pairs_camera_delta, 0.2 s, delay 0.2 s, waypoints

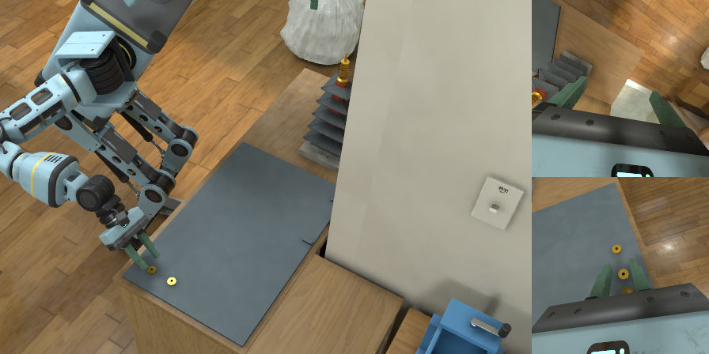R -288 202 1571, 57 79 24, -60 59 -54, 31. L 151 -520 1805, -2 66 75, 29 -72 64, 110. Base. Camera 2143, 2 -66 -75

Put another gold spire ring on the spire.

R: position x=+0 y=+3 z=+4 rotation rx=+0.0 ry=+0.0 rz=+0.1 | L: position x=-1 y=+0 z=+0 rotation rx=+0.0 ry=+0.0 rz=-0.1 | base forward=+0 left=+0 turn_left=+0.0
